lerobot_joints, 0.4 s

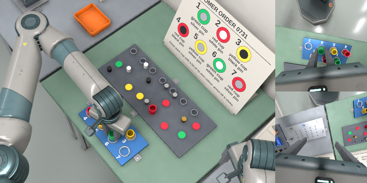R joints 102 5 -83 69 -82 102 -115, 662 38 216, 0 0 -100, 0 100 0, 128. L joints 93 73 -93 142 91 -90 110, 383 342 53, 0 0 -100, -66 75 0, 27. Torso joints 620. Camera 323 -109 1267, 14 43 -89, 96 -30 1
{"right_j1.pos": 102.2, "right_j2.pos": 5.3, "right_j3.pos": -82.8, "right_j4.pos": 68.5, "right_j5.pos": -81.6, "right_j6.pos": 102.0, "right_j7.pos": -115.1, "right_grip.pos": 100, "left_j1.pos": 93.5, "left_j2.pos": 73.3, "left_j3.pos": -92.7, "left_j4.pos": 141.6, "left_j5.pos": 91.1, "left_j6.pos": -89.7, "left_j7.pos": 109.9, "left_grip.pos": 21, "t1.pos": 620.4}

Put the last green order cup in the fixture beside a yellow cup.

{"right_j1.pos": 102.2, "right_j2.pos": 5.3, "right_j3.pos": -82.8, "right_j4.pos": 68.6, "right_j5.pos": -81.6, "right_j6.pos": 102.0, "right_j7.pos": -115.1, "right_grip.pos": 100, "left_j1.pos": 92.3, "left_j2.pos": 73.1, "left_j3.pos": -93.2, "left_j4.pos": 141.5, "left_j5.pos": 89.5, "left_j6.pos": -89.0, "left_j7.pos": 110.0, "left_grip.pos": 15, "t1.pos": 620.4}
